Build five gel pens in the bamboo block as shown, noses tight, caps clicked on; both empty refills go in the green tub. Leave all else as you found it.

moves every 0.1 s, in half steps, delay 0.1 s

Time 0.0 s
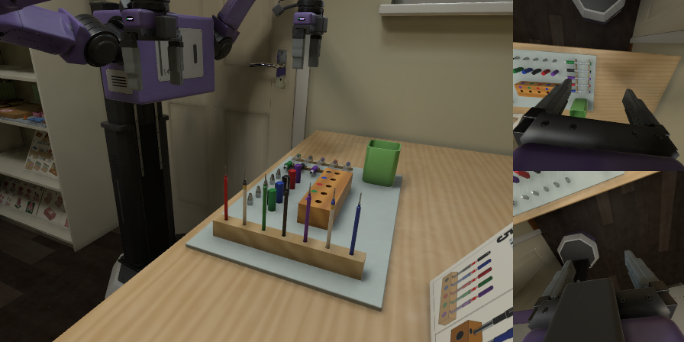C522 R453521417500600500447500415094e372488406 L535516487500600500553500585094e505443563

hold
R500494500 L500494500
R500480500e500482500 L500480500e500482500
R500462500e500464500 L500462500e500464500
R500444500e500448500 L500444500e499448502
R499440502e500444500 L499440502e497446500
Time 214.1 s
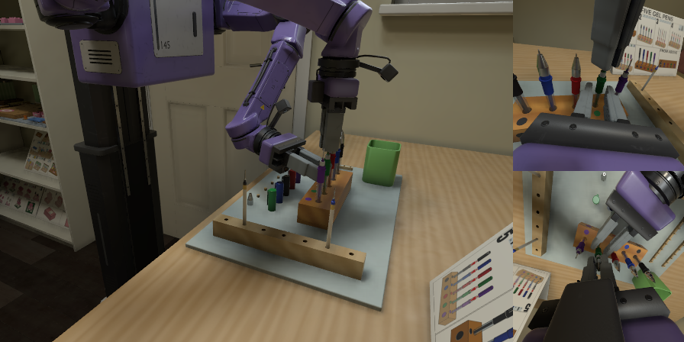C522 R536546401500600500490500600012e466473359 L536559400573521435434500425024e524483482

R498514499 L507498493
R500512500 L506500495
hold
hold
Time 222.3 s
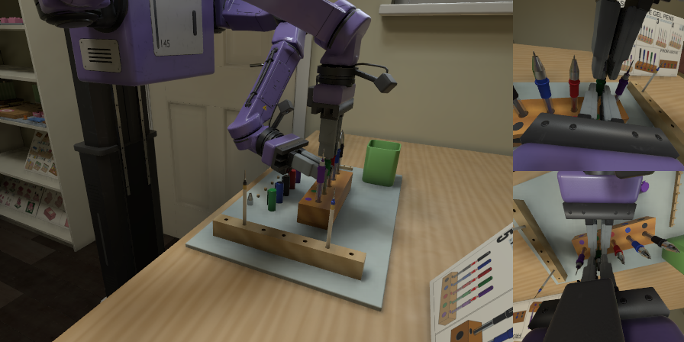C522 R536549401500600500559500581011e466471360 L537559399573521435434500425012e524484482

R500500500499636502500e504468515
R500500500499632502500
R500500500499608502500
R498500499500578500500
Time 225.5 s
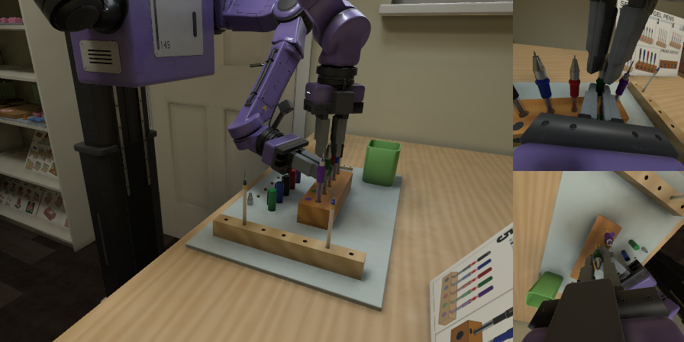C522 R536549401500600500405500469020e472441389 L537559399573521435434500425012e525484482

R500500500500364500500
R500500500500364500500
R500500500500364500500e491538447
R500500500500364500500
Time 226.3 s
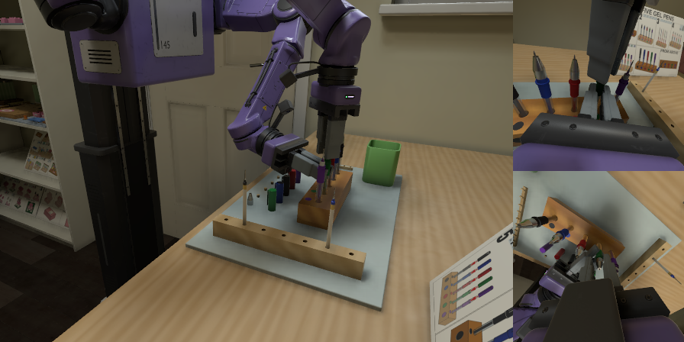C522 R536549401500600500541500409020e469452372 L537559399573521435434500425012e525484482

R500500500500364500500e492540470
R500500500500364500500
R500500500500364500500
R500500500500364500500e493542475
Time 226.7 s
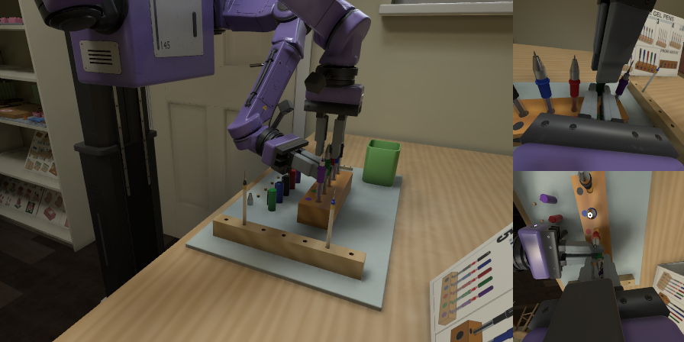C522 R536549401500600500595500469020e468460366 L537559399573521435434500425012e525484482

R499500502500364500500
R500502500500364500500
R500500500500364500500e494538484
R500500500500364500500
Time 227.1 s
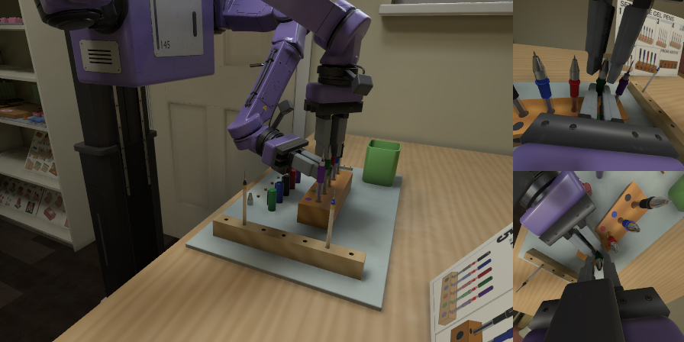C522 R536549401499600500587501550020e467466362 L537559399573521435434500425012e525484482

R500500500501366498500
R498502499501368498500e494532488
R500500500500386500500
R500500500500410500500
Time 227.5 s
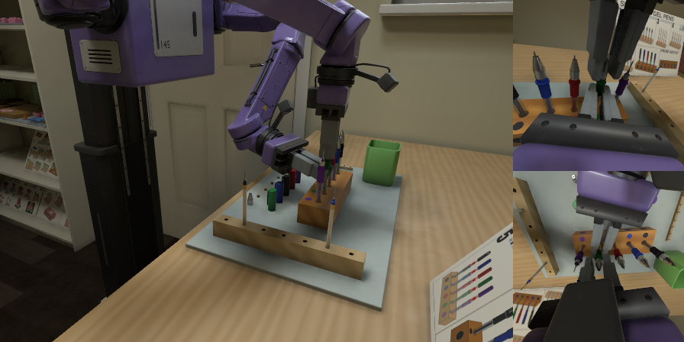C522 R536549401500600500523500597020e466472360 L537559399573521435434500425012e525484482

R500500500500446500500
R500500500
hold
R500500500500500500500
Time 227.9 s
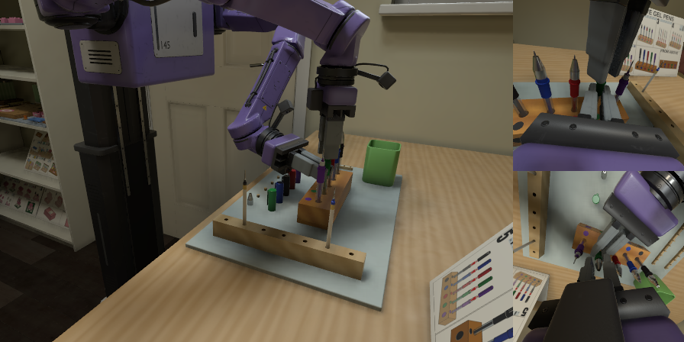C522 R536549401500600500491500600020e466475359 L537559399573521435434500425012e525484482

hold
R500500500500500500480
hold
hold
hold
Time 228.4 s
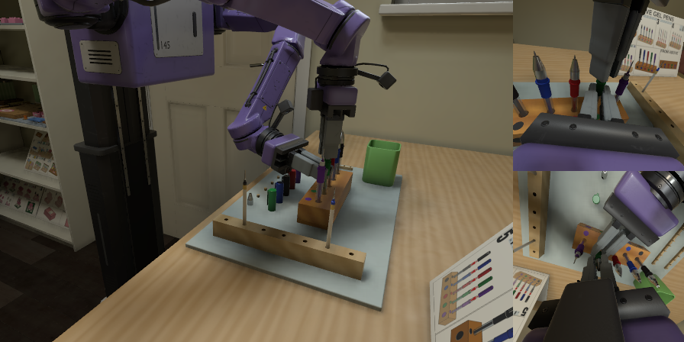C522 R536549400500600500491500600012e466475359 L537559399573520435434500425012e525484482

R500500500500506500500
R500500500500542500500e502498501
R499500502500586500500
R499500502500620500500
R500500500499634502500e506468512
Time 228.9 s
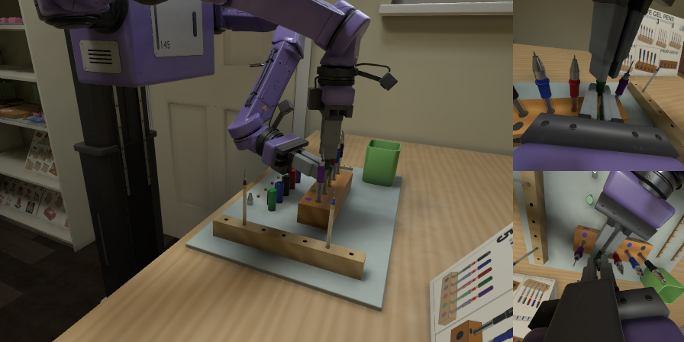C522 R536549400500600500512500599012e466474359 L537559399573521435434500425012e525484482

R500500500499636502500
R500500500499636502500
R500500500500636500500e504462515
R500500500500636500500
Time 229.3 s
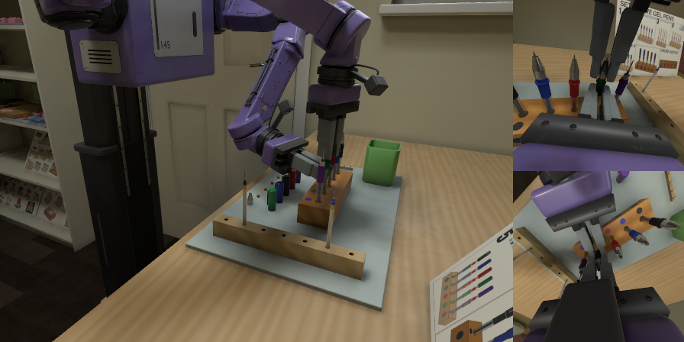C522 R536549401500600500581500558012e467468361 L537559399573521435434500425012e525484482

R500500500499636502500e506470516
R498500499499636502500
R498500499499636502500
R497500500499636502500e507460527
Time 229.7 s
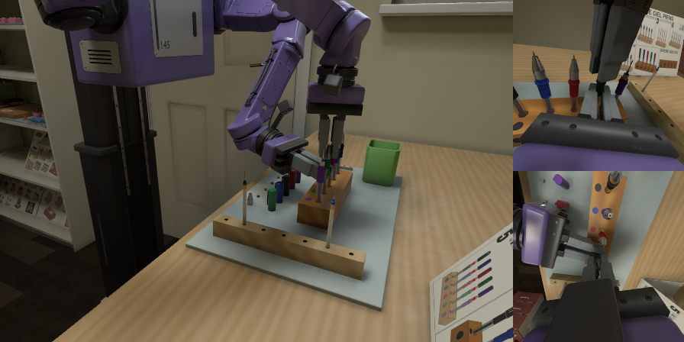C522 R536549401500600500598500479012e468462364 L537559399573521435434500425012e525484482

R497500500499636502500
R499500502499636502500
R499500502500634500500e507462535
R499500502502634501500
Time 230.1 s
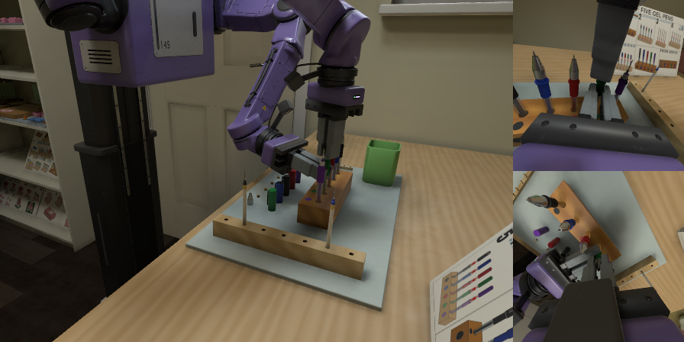C522 R536549400500600500550500413012e469454370 L537559399573520435434500425012e524484482

R497500500502636501500
R497500500502636501500e509464543
R498500503499636502500
R498500503499636502500
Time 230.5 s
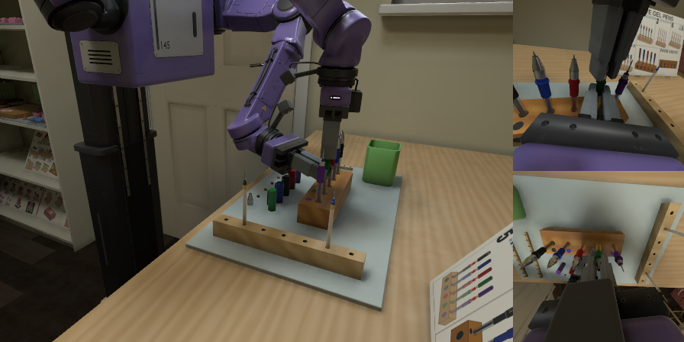C522 R536550400501600500469501405012e470448377 L537559399573520435434501425012e524484482

R498500503499636502500e509470553
R498500503500636500500
R498500503500634500500
R498500503500632500500
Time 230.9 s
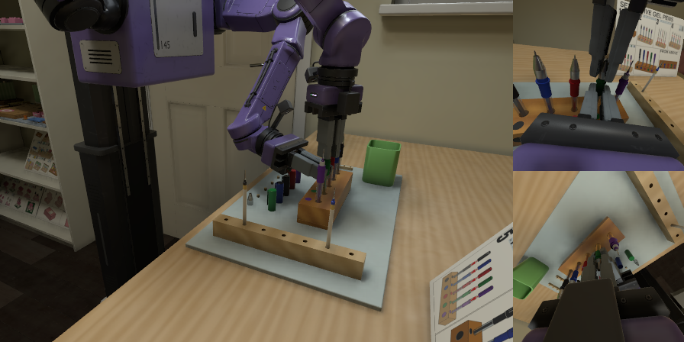C522 R536550400500600500409500459012e472442386 L537559400573520435434500425012e524484482

R498500503500614500500
R499500504500590500510e504490535
R499500502500554500508
hold
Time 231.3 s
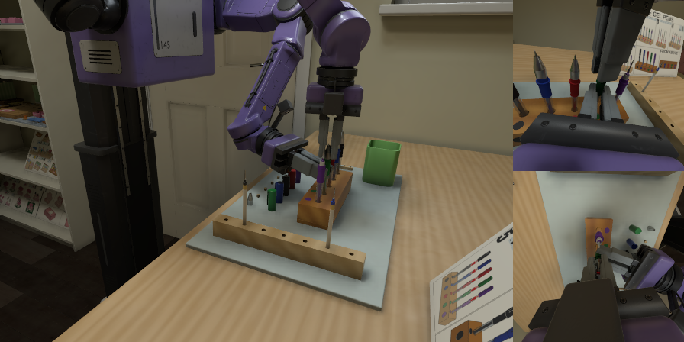C522 R536550400500600500404500530022e473439396 L537559400573520435434500425012e524484482

R500500500
R499500502500494500500
R500500503502458501500
R499500502502414501500
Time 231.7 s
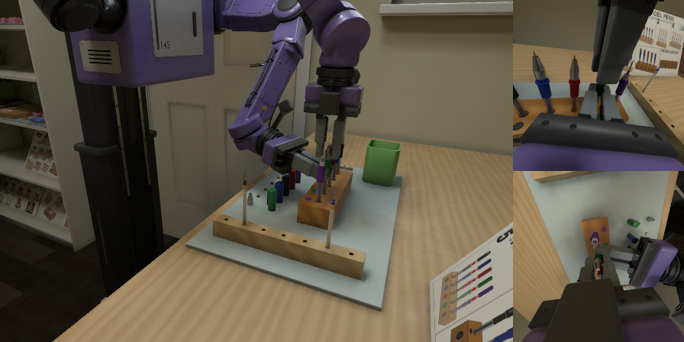C522 R536550400500600500408501539020e473439396 L537559399573521435434500425012e525484482

R500500500500378500500
R500500497500366500500e492520443
R500500500500364500500
R500500500500364500500
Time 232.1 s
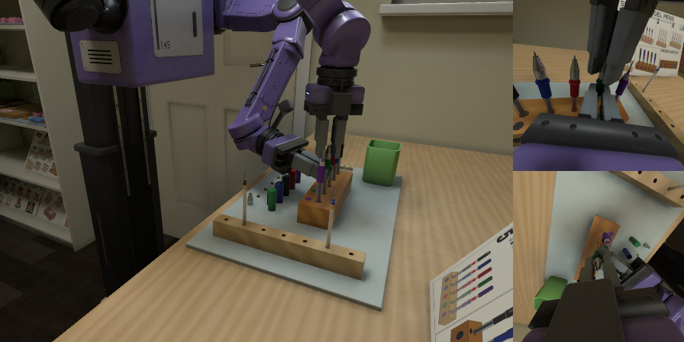C522 R536550401500600500402500479020e473441389 L537559399573521435434500425012e525484482

R500500500500364500500e489532443
R500500500500364500500
R500500500500364500500
R500500500500364500500e490538451
